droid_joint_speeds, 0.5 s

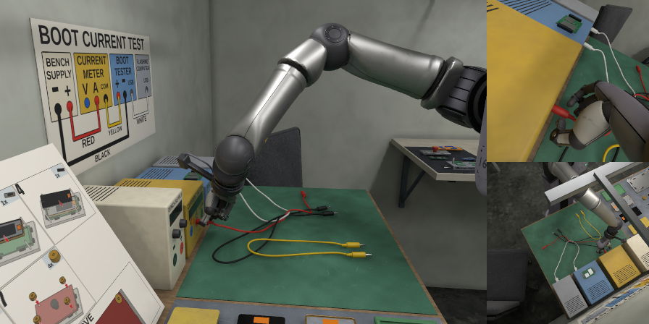R joints 116 19 28 85 95 63 -6, 578 -219 861, 43 4 -90, -31 -93 -19, 14, tips 15 21 90, 14 58 91, 6 37 61, -8 34 54. Torso joints 755. Base. Camera 557 522 1200, -8 -96 -26, -100 8 -1

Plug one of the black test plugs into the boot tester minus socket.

[0.32, 0.29, -0.05, 0.41, 0.25, 0.17, 0.52, 0.82, 0.000, 0.000, 0.000, 0.000, 0.000, 0.000, -0.001, -0.002, 0.003, -0.001, -0.001, 0.002, 0.000, 0.000, 0.000, 0.000]
